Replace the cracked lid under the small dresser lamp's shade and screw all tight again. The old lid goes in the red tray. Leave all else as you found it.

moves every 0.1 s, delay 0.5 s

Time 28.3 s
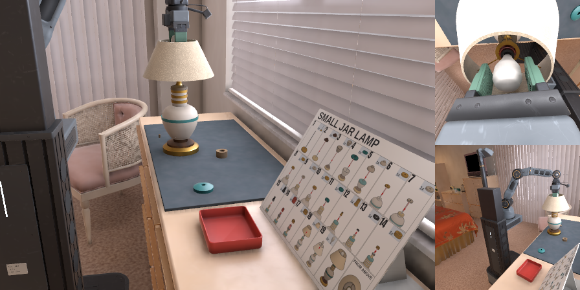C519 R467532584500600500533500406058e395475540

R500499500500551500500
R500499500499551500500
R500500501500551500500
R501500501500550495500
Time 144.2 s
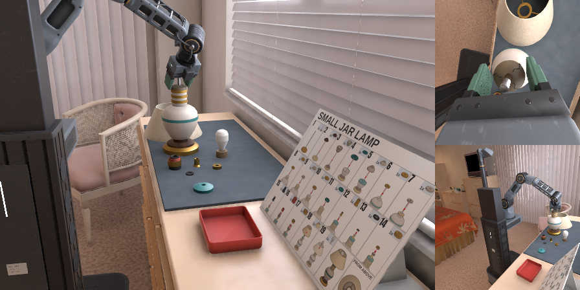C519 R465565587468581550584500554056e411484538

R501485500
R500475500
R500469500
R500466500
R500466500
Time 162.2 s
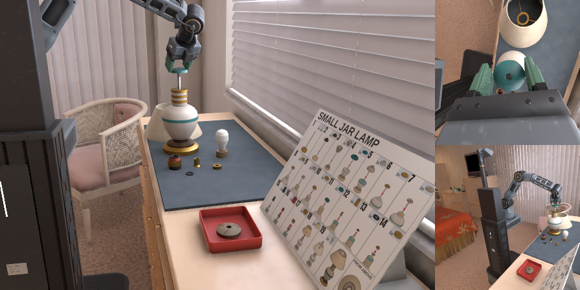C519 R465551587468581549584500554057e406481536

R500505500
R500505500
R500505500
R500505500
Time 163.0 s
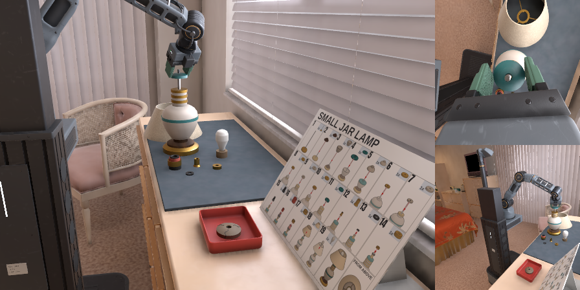C519 R465555587468581549584500554057e408481537

R500505500
R500505500
R500505500
R500505500
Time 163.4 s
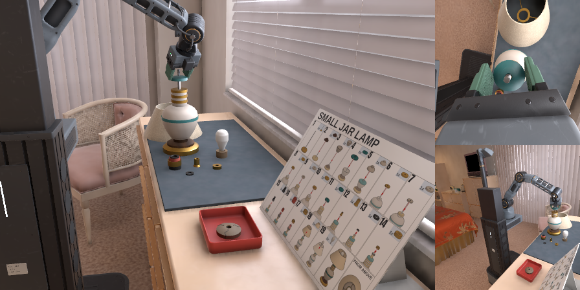C519 R465558587468581549584500554057e408482537

R500505500
R500505500
R500505500
R500505500
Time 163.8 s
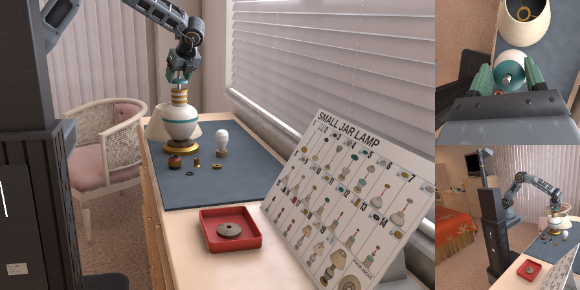C519 R465560587468581549584500554057e409483537

R500505500
R500505500
R500505500
R500505500
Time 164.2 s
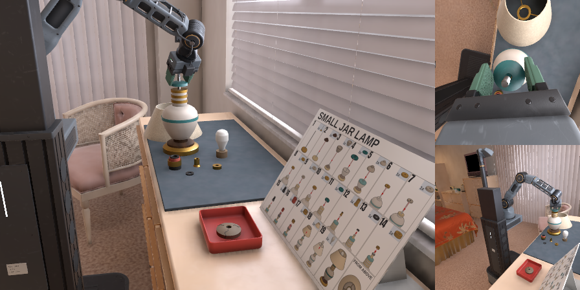C519 R465562587468581549584500554057e410483538

R500505500
R500504500
R500500500500500500500
hold
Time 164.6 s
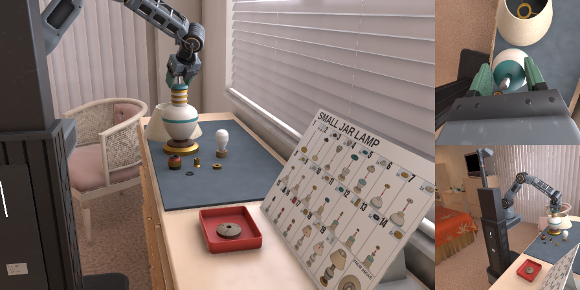C519 R465564587468581549584500554057e411484538

hold
hold
hold
hold
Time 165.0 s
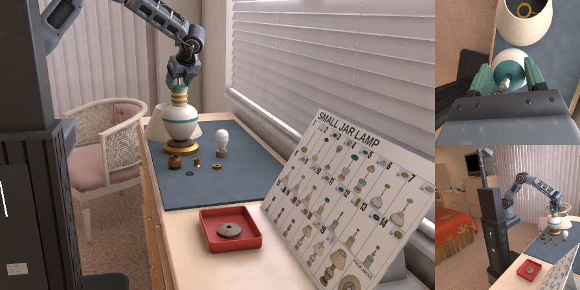C519 R465565587469581550584500554057e411484538

R500500500500500500514
hold
hold
hold
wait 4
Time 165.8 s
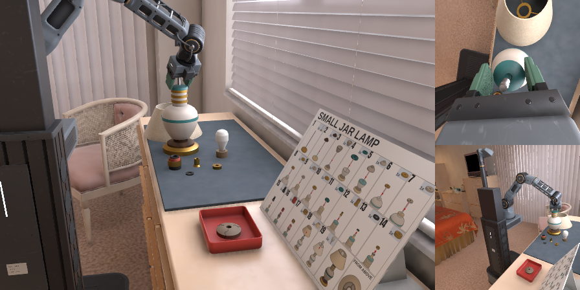C519 R465565587469581550584500554062e411484538

R500493500
R500486500
R500476500
R500471500
R500468500
R499471500500500500460
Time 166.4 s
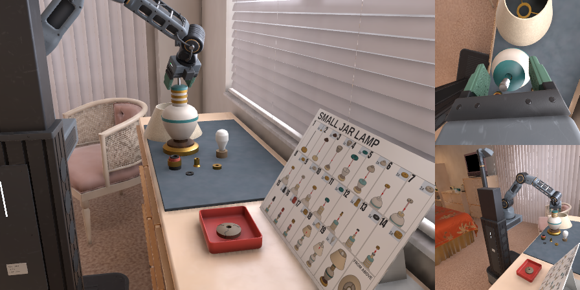C519 R465565587469581550584500554071e410484538

R500478499
R501487497500499500500
R505493490500498499500
R510498482499496497500
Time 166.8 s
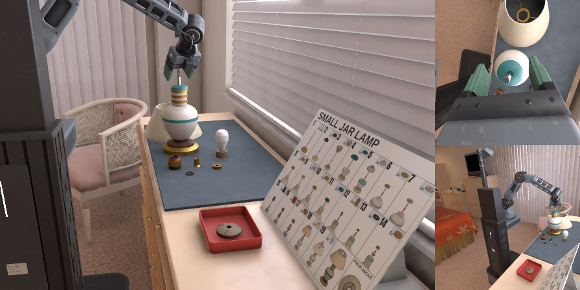C519 R465554587469581550584499554071e407481537

R514504471499492493500
R518511462498488490500
R521520456497483486500
R522530455496479483500
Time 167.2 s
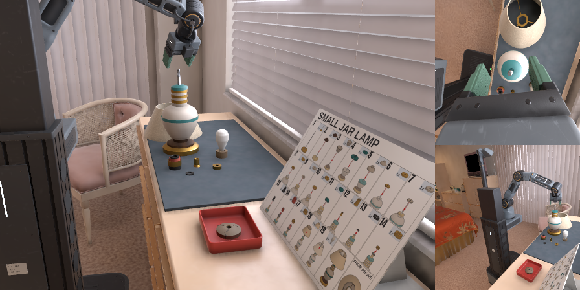C519 R466546586469581549584499554069e405479535

R520540459495475482500
R516548466493472482500
R511555475492470482500
R508559482491470483500
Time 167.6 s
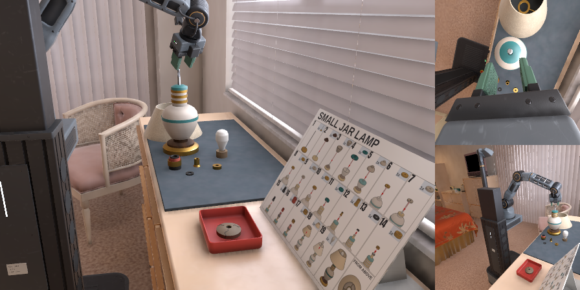C519 R472549572472586543575491566033e408481531

R505560488490471485500
R503560491490472488500
R502555491491476491500
R503549490493481493500
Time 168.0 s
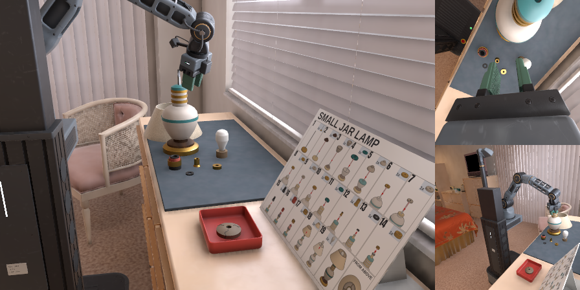C519 R480567555482595527541482590031e414485530

R503541492495486494500
R502533494496491496500
R501523497498495498500
R500515499499498499500
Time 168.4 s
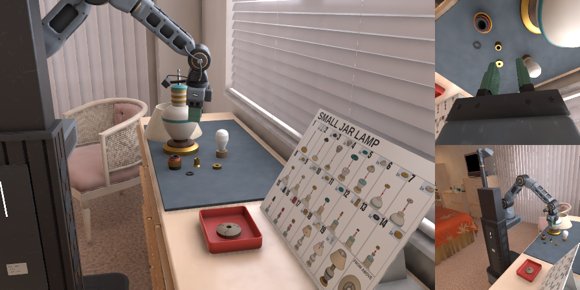C519 R482592550494599508497491600031e421492533

R500507500
hold
hold
hold
